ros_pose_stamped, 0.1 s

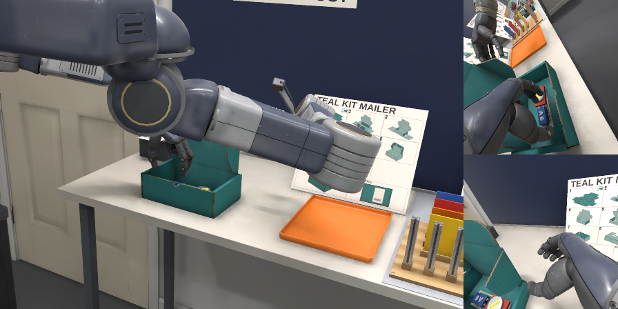R 615 -176 956, 2 71 -70, 100 -3 0, 55, tips 15 12 124, 21 82 126, 4 82 125, -12 83 122, -28 84 109. L 498 35 893, 3 4 -100, -19 98 3, 60, tips 15 -13 125, 24 -93 125, 6 -83 125, -10 -40 66, -22 -39 59. Base. Camera -469 -616 1344, 85 41 -33, 45 -89 5
right_pose: {position: {x: 0.6147, y: -0.1761, z: 0.9560}, orientation: {x: -0.660, y: -0.643, z: -0.278, w: 0.270}}
right_gripper: {position: 0.0552}
right_thumb: {thumb_x: 0.0151, thumb_y: 0.0118, thumb_z: 0.1244}
right_index: {index_x: 0.0209, index_y: 0.0821, index_z: 0.1256}
right_middle: {middle_x: 0.0043, middle_y: 0.0820, middle_z: 0.1252}
right_ring: {ring_x: -0.0120, ring_y: 0.0828, ring_z: 0.1219}
right_little: {little_x: -0.0277, little_y: 0.0844, little_z: 0.1094}
left_pose: {position: {x: 0.4985, y: 0.0347, z: 0.8932}, orientation: {x: -0.095, y: 0.995, z: 0.017, w: 0.015}}
left_gripper: {position: 0.0598}
left_thumb: {thumb_x: 0.0151, thumb_y: -0.0132, thumb_z: 0.1245}
left_index: {index_x: 0.0237, index_y: -0.0930, index_z: 0.1255}
left_middle: {middle_x: 0.0060, middle_y: -0.0828, middle_z: 0.1248}
left_ring: {ring_x: -0.0097, ring_y: -0.0402, ring_z: 0.0657}
left_little: {little_x: -0.0215, little_y: -0.0390, little_z: 0.0592}
base: {forward: 0.0000, left: 0.0000, turn_left: 0.000}

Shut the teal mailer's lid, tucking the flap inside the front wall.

right_pose: {position: {x: 0.6262, y: -0.1754, z: 0.9694}, orientation: {x: -0.670, y: -0.653, z: -0.254, w: 0.247}}
right_gripper: {position: 0.0554}
right_thumb: {thumb_x: 0.0148, thumb_y: 0.0119, thumb_z: 0.1245}
right_index: {index_x: 0.0209, index_y: 0.0820, index_z: 0.1256}
right_ring: {ring_x: -0.0120, ring_y: 0.0827, ring_z: 0.1219}
left_pose: {position: {x: 0.4914, y: 0.0612, z: 0.9038}, orientation: {x: -0.161, y: 0.987, z: 0.009, w: -0.003}}
left_gripper: {position: 0.0644}
left_thumb: {thumb_x: 0.0150, thumb_y: -0.0076, thumb_z: 0.1245}
left_index: {index_x: 0.0236, index_y: -0.0881, index_z: 0.1251}
left_middle: {middle_x: 0.0060, middle_y: -0.0861, middle_z: 0.1248}
left_ring: {ring_x: -0.0107, ring_y: -0.0402, ring_z: 0.0660}
left_little: {little_x: -0.0205, little_y: -0.0389, little_z: 0.0597}
base: {forward: -0.0002, left: 0.0001, turn_left: 0.000}
